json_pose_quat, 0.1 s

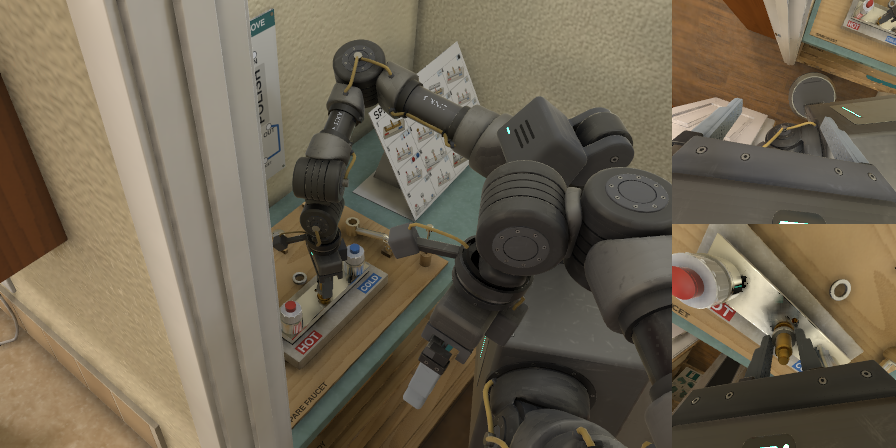R 437 -212 94, 0 0 -100, 48 -88 0, 32. L 196 244 554, 21 2 -98, -36 -93 -10, 110. Base. Camera 217 658 1129, 16 -70 -69, -98 -21 0
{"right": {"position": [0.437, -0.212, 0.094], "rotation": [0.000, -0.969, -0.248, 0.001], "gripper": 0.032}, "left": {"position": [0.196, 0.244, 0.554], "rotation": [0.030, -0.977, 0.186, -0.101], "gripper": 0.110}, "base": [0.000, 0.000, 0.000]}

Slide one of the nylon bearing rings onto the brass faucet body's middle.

{"right": {"position": [0.437, -0.212, 0.087], "gripper": 0.023}, "left": {"position": [0.196, 0.244, 0.553]}}
